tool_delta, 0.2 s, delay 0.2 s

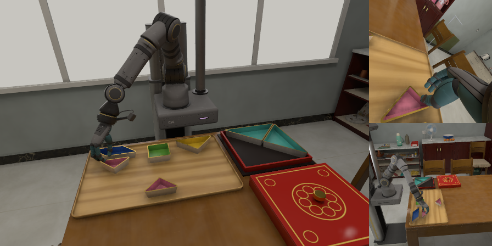R -289 463 630, 3 100 5, -55 6 -83, 16, tips 13 25 105, 20 54 105, 5 53 105. Base. Camera 1324, -2 48 88, 100 4 0

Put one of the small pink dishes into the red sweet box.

R497502504500500500500t500500500i500500500m500500500 B500500500
